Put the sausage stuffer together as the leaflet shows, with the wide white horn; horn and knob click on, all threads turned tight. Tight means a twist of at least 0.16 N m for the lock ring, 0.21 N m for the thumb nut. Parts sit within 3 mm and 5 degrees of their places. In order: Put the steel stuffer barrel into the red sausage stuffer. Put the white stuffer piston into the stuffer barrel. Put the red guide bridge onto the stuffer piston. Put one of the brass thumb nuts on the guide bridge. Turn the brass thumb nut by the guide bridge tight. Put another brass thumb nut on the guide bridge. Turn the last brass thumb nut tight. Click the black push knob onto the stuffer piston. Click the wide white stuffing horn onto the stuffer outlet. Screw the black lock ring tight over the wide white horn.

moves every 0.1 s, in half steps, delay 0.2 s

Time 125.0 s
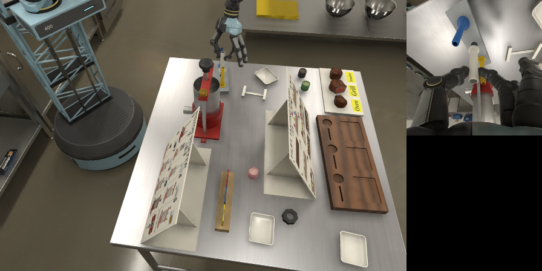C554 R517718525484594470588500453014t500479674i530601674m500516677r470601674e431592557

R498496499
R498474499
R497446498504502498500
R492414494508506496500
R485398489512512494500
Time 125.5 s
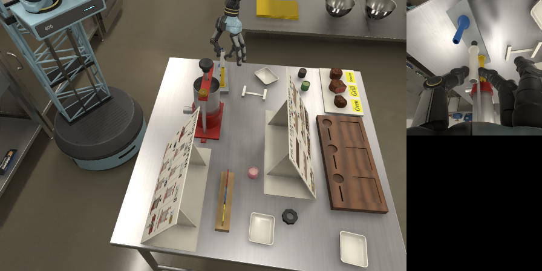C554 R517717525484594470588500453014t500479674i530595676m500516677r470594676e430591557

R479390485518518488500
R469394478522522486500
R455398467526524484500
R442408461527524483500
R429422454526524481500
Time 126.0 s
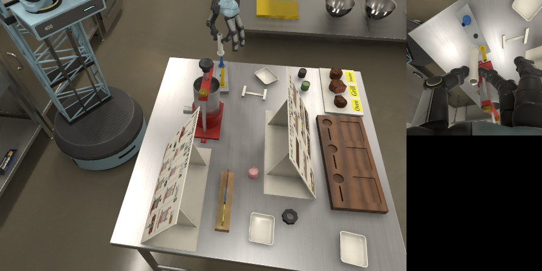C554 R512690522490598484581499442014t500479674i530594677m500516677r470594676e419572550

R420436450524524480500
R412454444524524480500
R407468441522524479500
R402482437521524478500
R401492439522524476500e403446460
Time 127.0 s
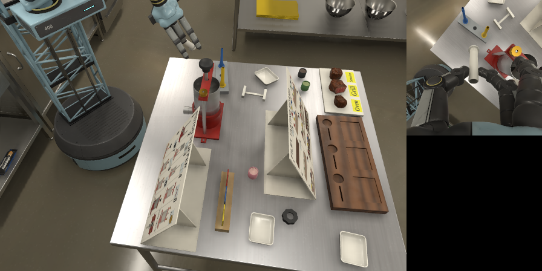C554 R469673495531594517551499414014t500479674i530594677m500516677r470594676e372536528

R415524446512522477500e472492485
R419530452510520475500e481498479
R423534452510520475500e483504466
R425540451508520476500e483510448
R423550450507522473500e487520429
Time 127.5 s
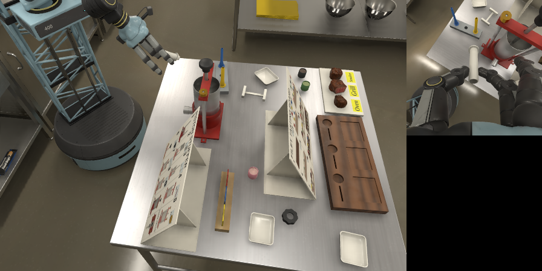C554 R450678483551584519535500406014t500479674i530594677m500516677r470594676e363532525

R426562452508524471500
R436576456507524470500
R448584463505522472500
R467586474501522474500
R484584484500520476500e528590389
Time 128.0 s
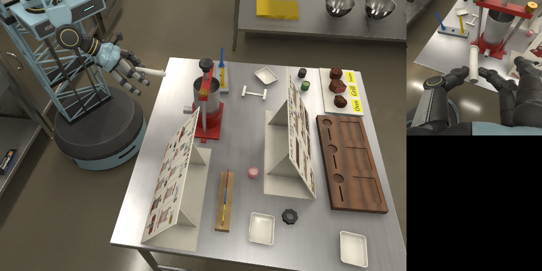C554 R432692471572568512516501401014t500479674i530594677m500516677r470594676e361539506

R496582492502518477500e508596383
R501578496501516478500e500602387
R506574499501516478500e512606405
R512574504500516480500e526612420
R516578504498516482500
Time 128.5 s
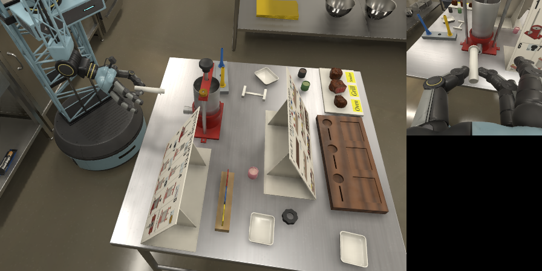C554 R427715466587550498498500400014t500479674i530594677m500516677r470594676e366562477

R516580502497514483500
R524580500499512484500
R540576496499508487500
R547560497500506493500
R548532498500502497500
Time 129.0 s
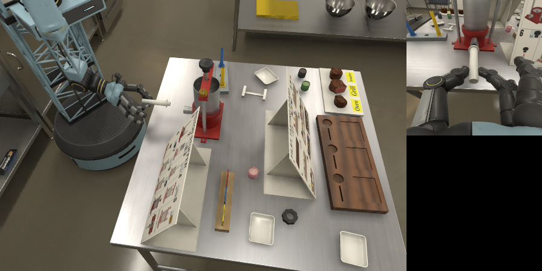C554 R431732466592538488487500401014t500479674i530594677m500516677r470594676e373592460

R536508498
hold
hold
hold
R502500501
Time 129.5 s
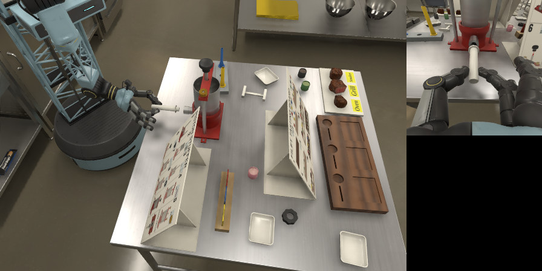C554 R441740465593534486485500401014t500479674i530594677m500516677r470594676e378602458

hold
hold
hold
R502500501
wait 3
R501500498
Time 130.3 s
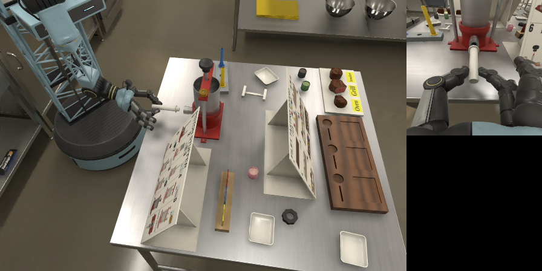C554 R441740465593534486485500401014t500479674i530594677m500516677r470594676e379602458

R506502499
R508502499
R511502498500502497500
R511502498
R511504498
R511502498
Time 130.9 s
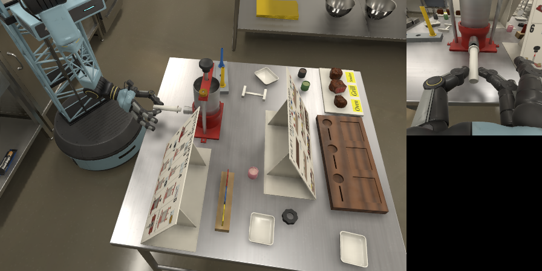C554 R443741465593533485484500401014t500479674i530594677m500516677r470594676e379603458

R511500498
R511500498
R511500498
R511500498
R511498498
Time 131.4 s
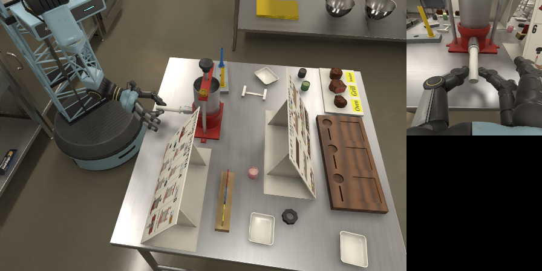C554 R446741464593533485484500401014t500479674i530594677m500516677r470594676e380604459

R508498499
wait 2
R500500500
hold
R503500500
R507500500
R510500500
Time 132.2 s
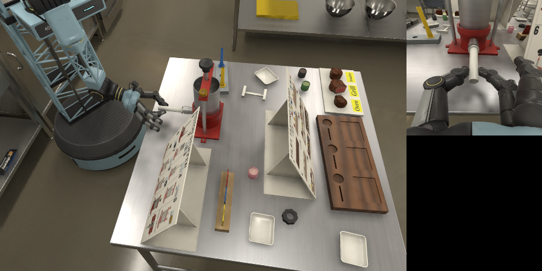C554 R448741464593533485484500401014t500479674i530594677m500516677r470594676e381604459

R513500499
R513500499
R516500499
R518500498
R523500499
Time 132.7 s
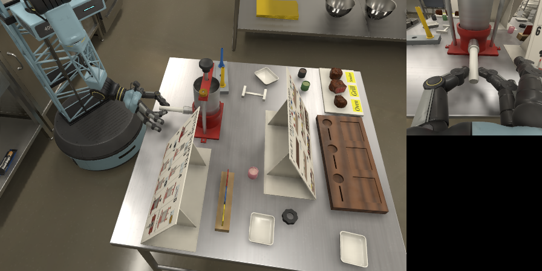C554 R449741464593533485484500401014t500479674i530594677m500516677r470594676e382603460

R523500499
R524500498
R521500498
R516500499
R510500500
R504500501
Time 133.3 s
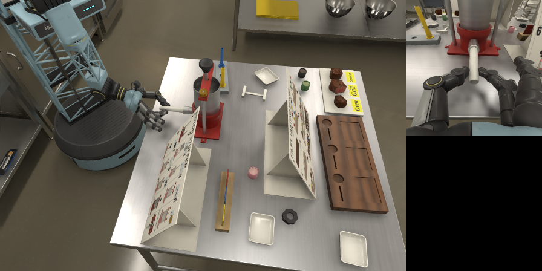C554 R450741464593534485484500401014t500479674i530594677m500516676r470594676e382603460

R502500501
R496500502
R494502501
R494502501
hold
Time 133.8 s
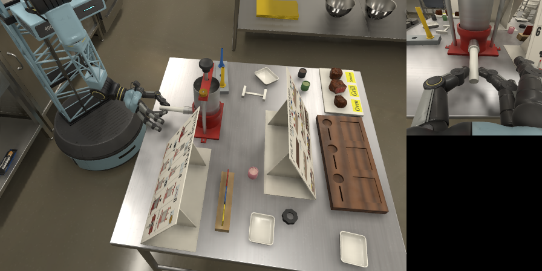C554 R449741464593533485484500401014t500479674i530594677m500516677r470594676e382603460

hold
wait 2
R499502502t500514495m500478491
R502502501t500501500m500498500
R503500500t500499500m500501500
hold
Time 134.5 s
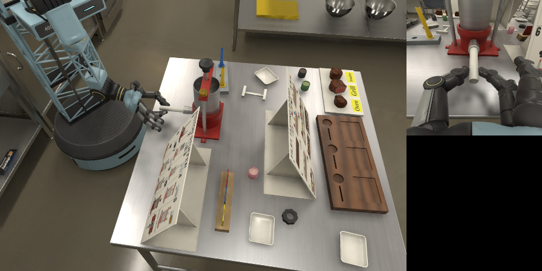C554 R449741464593533485484500401014t500479674i530594677m500516677r470594676e382604460

Rt500499499
R499502502m500501500
R479502505t500496500i500502499m500504500r500502499
R457502506i500510495m500505500r500510495
R435498508t500494501i500515492m500508500r500513493
R428490507t500491501i500519489m500510500r500516491
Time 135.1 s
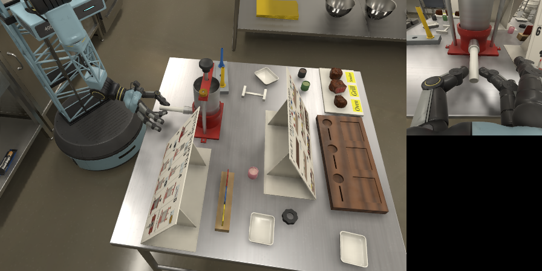C554 R448741464593533485484500401021t500476674i530594676m500520677r470594676e382604460

R435460508502500504500t500488501i500518488m500511501r500514491
R451428507501502508500t500487501i500514489m500512501r500512492e460408518
R469410505502504511500t500486501i500510492m500512501r500509494e452380532
R486412502502504514500t500488500m500511500r500507495e458376548
R497414500504504515500t500492500r500506495
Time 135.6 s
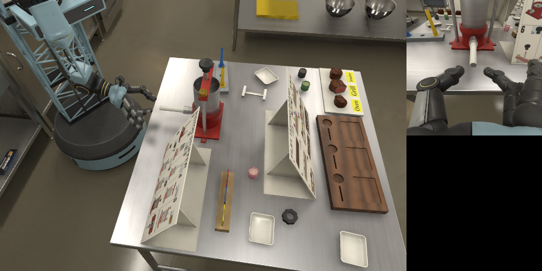C554 R433734466592536484483500401046t500464675i530618662m500533678r470614664e374595459

R502416501502504514500t500497500i500501499r500505496
R499418502502504514500
R498420499502504514500
R500418500503504512500
R502418501503502512500
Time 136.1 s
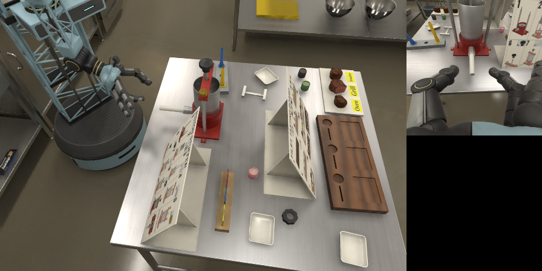C554 R431713467586547481479500402067t500453676i530624657m500544678r470624657e366565475

R500418500502502514500
R500418500504504515500
R499416502504504515500
R500414500504504515500e433430600
R500412500504504515500e429438599
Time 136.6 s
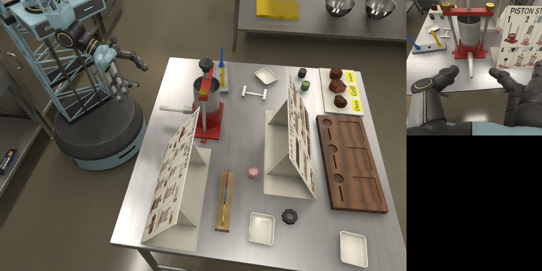C554 R430692466580557480475501403068t500453676i530624657m500544678r470625657e354540499

R500410500504504515500
R500410500502504514500
R501420498502502511500
R500442497
R500466497
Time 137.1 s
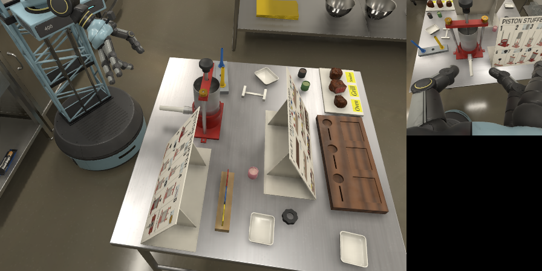C554 R430672467572567479472501404068t500453676i530624657m500544678r470625657e338525525

hold
R502496501500500500500
hold
hold
B502500498
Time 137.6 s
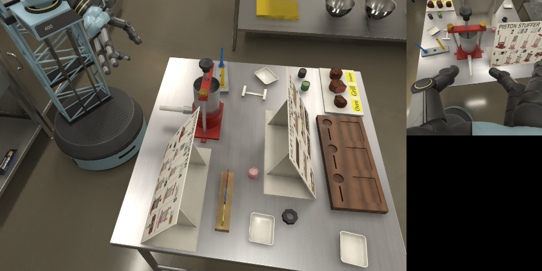C554 R430661467569569479471500404068t500453676i530624657m500544678r470625657e332522532

B511500488
B525499473
R500504493 B539499459
B549498449
B557497439
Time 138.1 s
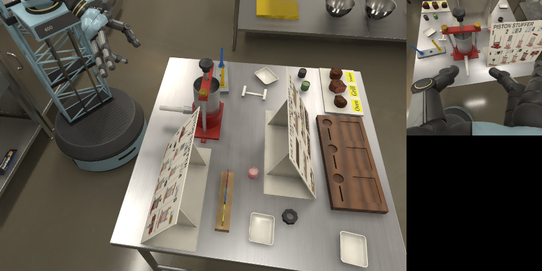C554 R428661459568569476467500406068t500453676i530624657m500544678r470625657e334522528

R498500499 B562496432
B563496432
R498500499 B560497435
B553497442
R499498502 B543498451
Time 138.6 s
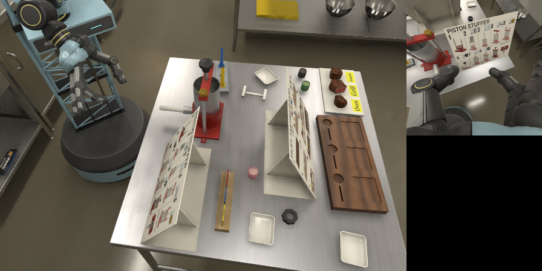C554 R420662412561569462447500415068t500453676i530624657m500544678r470625657e343522501

B531499465
R502498504 B517500482
B509500496
B510500507
B519500519
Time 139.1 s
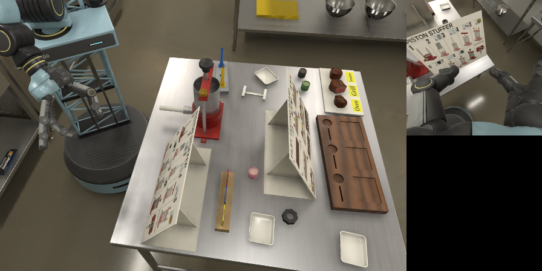C554 R408662382555569454436501424068t500453676i530624657m500544678r470625657e345522481

R502502497 B529501532
R504502501 B538501545
R505500504 B546502554
B554503563
B561504570
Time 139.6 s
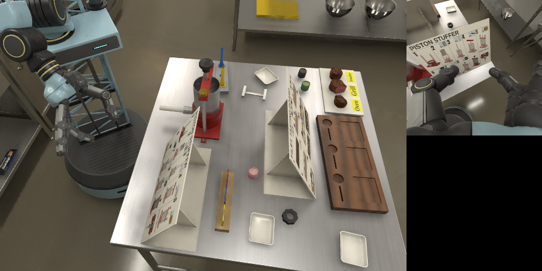C554 R424661378559569458442500419068t500453676i530624657m500544678r470625657e354522472

R503502500 B566505575
B569505578
R502500501 B571505579
B571506579
B570506579
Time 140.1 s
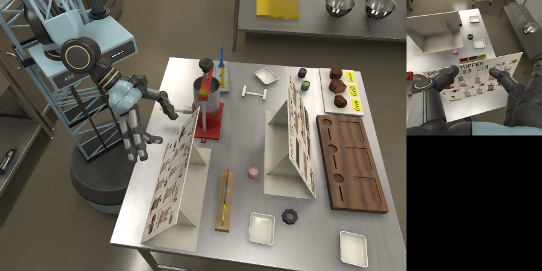C554 R473661378567569474463500407068t500453676i530624657m500544678r470625657e381522451

B568505574
B563504567
B557504563
B551503556
R499498502 B543503546
